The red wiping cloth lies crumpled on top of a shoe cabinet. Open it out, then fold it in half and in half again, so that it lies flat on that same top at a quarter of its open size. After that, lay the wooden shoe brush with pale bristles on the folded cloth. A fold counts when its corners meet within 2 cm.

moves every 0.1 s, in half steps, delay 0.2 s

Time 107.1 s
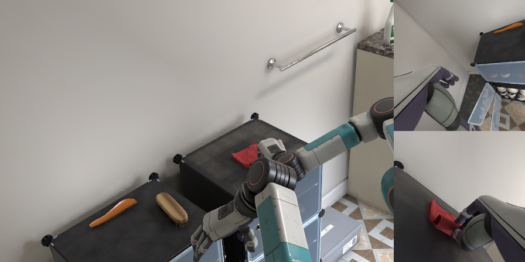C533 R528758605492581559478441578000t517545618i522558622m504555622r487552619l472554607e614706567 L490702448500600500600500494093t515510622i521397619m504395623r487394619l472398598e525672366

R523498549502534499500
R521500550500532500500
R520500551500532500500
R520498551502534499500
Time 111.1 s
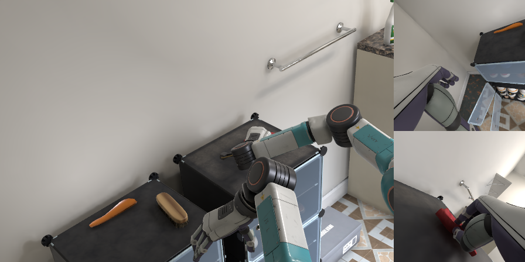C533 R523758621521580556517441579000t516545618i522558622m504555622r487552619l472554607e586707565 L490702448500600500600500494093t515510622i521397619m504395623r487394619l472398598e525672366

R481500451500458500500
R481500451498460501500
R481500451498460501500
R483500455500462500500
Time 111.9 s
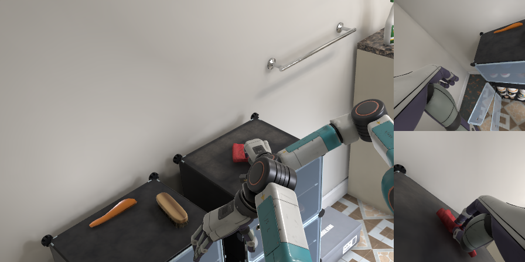C533 R515758604492580559478441578000t517545618i522558622m504555622r487552619l472554607e602707567 L490702448500600500600500494093t515510622i521397619m504395623r487394619l472398598e525672366

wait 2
Rt501512494i498488497m500496498r500502500l500502500
Rt500499499i498498499m500504499r500509501l499507501
Rt499485503i499509501m500513501r500515500l499516501
Rt499480504i499513501m500515501r500518501l499515501
Rt499481504i500513501m500512501r500510499l501511500
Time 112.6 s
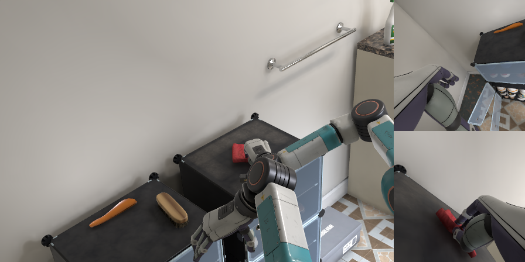C533 R515758604492580559478441578003t516541618i521559622m504559622r487560620l471561608e602707567 L490702448500600500600500494093t515510622i521397619m504395623r487394619l472398598e525672366

Rt499490502i500506500r500505499l501506499
hold
Rt500494501
Rt500493501
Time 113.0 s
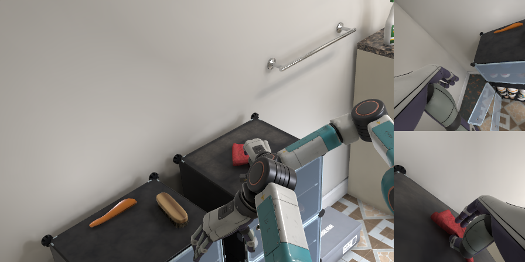C533 R515758604492580559478441578028t515528621i521571623m504571623r487571619l472573608e602707567 L490702448500600500600500494093t515510622i521397619m504395623r487394619l472398598e525672366

Rt500493501
R501486497t500492501
R502460495t500492501
R509446495501496502500t500494501i500503500m500503500r500503500l500503500
R520452503501490502500t500496500i500506500m500506500r500507500l500506499
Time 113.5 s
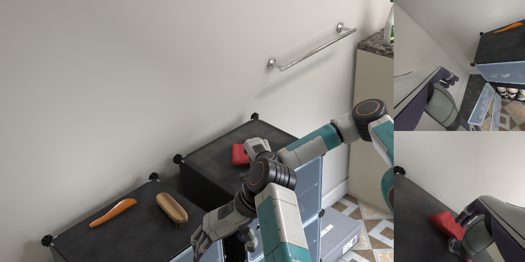C533 R515752603492580559477441577036t515520622i521571623m504571623r487572619l472573608e603706567 L490702448500600500600500494093t515510622i521397619m504395623r487394619l472398598e525672366

R533472521502478504500t500495500i500508500m500508500r500509500l500508499
R549490538504462507500e622512488
R563500546506450511500e645518479
R572502551506448511500e641518467
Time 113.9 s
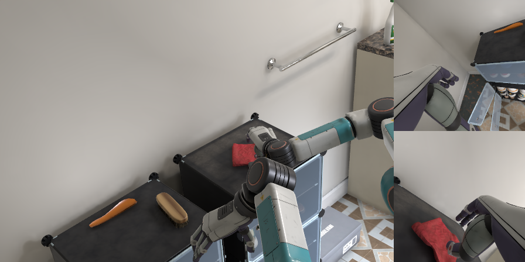C533 R523747609476579557464438570048t515515622i521579623m504579623r487580619l472581607e621707567 L490702448500600500600500494093t515510622i521397619m504395623r487394619l472398598e525672366

R570502552506448511500
R568504552504446512500 L497502499
R565506552503446510500 L497502499
R567506551505448509500
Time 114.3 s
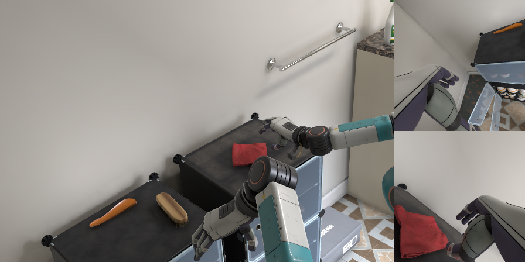C533 R537747620450574545445432549049t515515622i521580623m504580623r487581619l472582606e648711558 L490702448500600500600500494093t515510622i521397619m504395623r487394619l472398598e525672366

R568508552505450509500
R566510553503450510500
R559512544502456508500e468538508
R538516525503472505500e469514514
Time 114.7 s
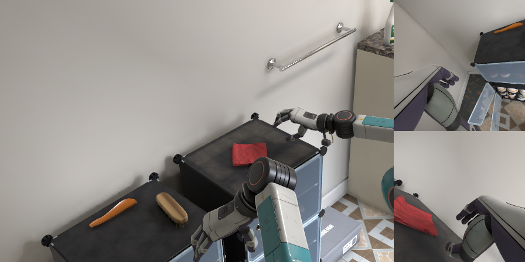C533 R549748629433569528436428526049t515515622i521580623m504580623r487581619l472582606e652726553 L490702448500600500600500494093t515510622i521397619m504395623r487394619l472398598e525672366

R519516510502486504500e480508508
R506510503
R501502502500498500500
R500500500
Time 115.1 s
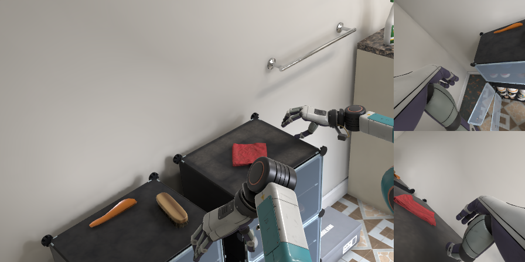C533 R554752633428567519435425517049t515515622i521580623m504580623r487581619l472582606e647728555 L490702448500600500600500494093t515510622i521397619m504395623r487394619l472398598e525672366

hold
R494488492499500494500t500498500i500502500m500502500r500502500l500502499
R473460474495496482500t500495500i500506500m500506500r500505500l500505499
R454436454492492472500t500491500i500509500m500509500r500508500l500508498e508410516
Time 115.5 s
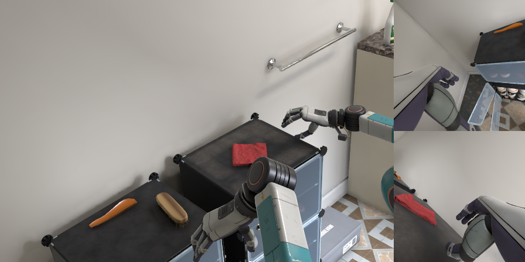C533 R554751632429568518434427516050t515515622i521580623m504580623r487581619l472582606e647727555 L490702448500600500600500494093t515510622i521397619m504395623r487394619l472398598e525672366

R443432442494490471500t500492500i500508500m500508500r500508500l500507498
R435442441496490475500
R427462439498486474500
R423478434500480473500
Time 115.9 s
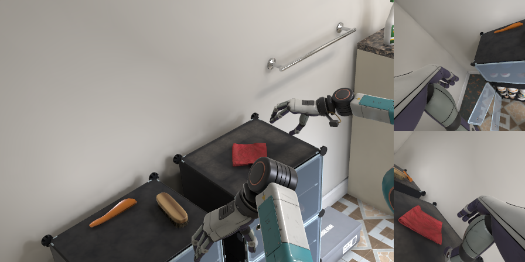C533 R542738621443582510420442514068t515506622i521589623m504589623r487590619l472590604e646706559 L490702448500600500600500494093t515510622i521397619m504395623r487394619l472398598e525672366

R412488426500476478500
R403496418501476481500e432482522
R399500415502478483500e425496521
R399498415502478483500e418510520
